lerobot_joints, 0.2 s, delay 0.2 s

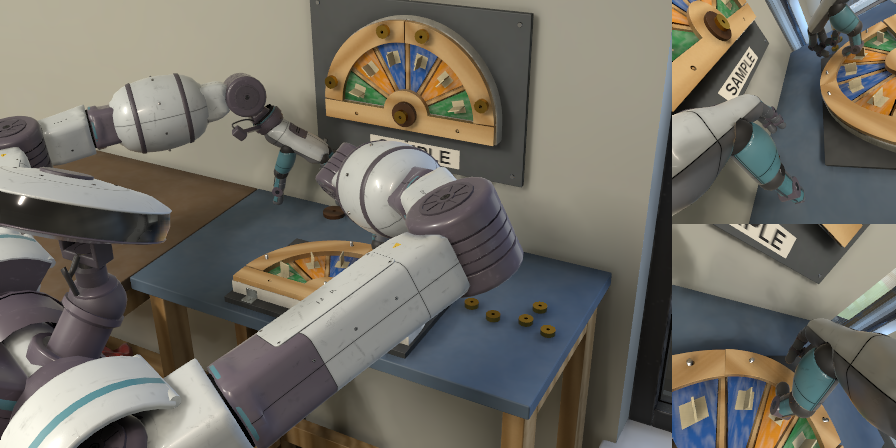R joints 146 9 -109 91 71 -79 98, 807 146 894, 0 -3 -100, 98 -22 1, 23, tips 24 27 133, 25 87 135, 9 54 92. L joints 140 70 -98 90 106 -58 -24, 805 450 927, 4 2 -100, -77 64 -1, 109, tips 22 8 153, 34 -121 155, 9 -124 154. Torso joints 267. Camera -110 -924 1755, 51 72 -48, 80 -60 -5
{"right_j1.pos": 145.9, "right_j2.pos": 8.9, "right_j3.pos": -108.6, "right_j4.pos": 91.3, "right_j5.pos": 70.8, "right_j6.pos": -79.2, "right_j7.pos": 97.8, "right_grip.pos": 19, "right_thumb_x.pos": 24.3, "right_thumb_y.pos": 27.3, "right_thumb_z.pos": 133.2, "right_index_x.pos": 25.4, "right_index_y.pos": 87.1, "right_index_z.pos": 135.2, "right_middle_x.pos": 8.7, "right_middle_y.pos": 54.3, "right_middle_z.pos": 91.9, "left_j1.pos": 139.5, "left_j2.pos": 70.1, "left_j3.pos": -97.7, "left_j4.pos": 89.9, "left_j5.pos": 106.4, "left_j6.pos": -58.2, "left_j7.pos": -24.0, "left_grip.pos": 92, "left_thumb_x.pos": 21.8, "left_thumb_y.pos": 7.6, "left_thumb_z.pos": 153.1, "left_index_x.pos": 33.5, "left_index_y.pos": -120.7, "left_index_z.pos": 155.1, "left_middle_x.pos": 9.2, "left_middle_y.pos": -123.7, "left_middle_z.pos": 154.3, "t1.pos": 266.8}

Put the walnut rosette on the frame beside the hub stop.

{"right_j1.pos": 146.1, "right_j2.pos": 19.8, "right_j3.pos": -106.2, "right_j4.pos": 95.1, "right_j5.pos": 72.3, "right_j6.pos": -61.1, "right_j7.pos": 65.8, "right_grip.pos": 15, "right_thumb_x.pos": 24.3, "right_thumb_y.pos": 30.7, "right_thumb_z.pos": 133.2, "right_index_x.pos": 25.3, "right_index_y.pos": 83.7, "right_index_z.pos": 134.7, "right_middle_x.pos": 8.7, "right_middle_y.pos": 54.5, "right_middle_z.pos": 92.5, "left_j1.pos": 135.7, "left_j2.pos": 66.3, "left_j3.pos": -95.6, "left_j4.pos": 81.8, "left_j5.pos": 111.9, "left_j6.pos": -58.4, "left_j7.pos": -45.4, "left_grip.pos": 65, "left_thumb_x.pos": 21.8, "left_thumb_y.pos": -9.1, "left_thumb_z.pos": 153.2, "left_index_x.pos": 33.5, "left_index_y.pos": -104.4, "left_index_z.pos": 154.6, "left_middle_x.pos": 9.2, "left_middle_y.pos": -105.9, "left_middle_z.pos": 154.3, "t1.pos": 267.2}
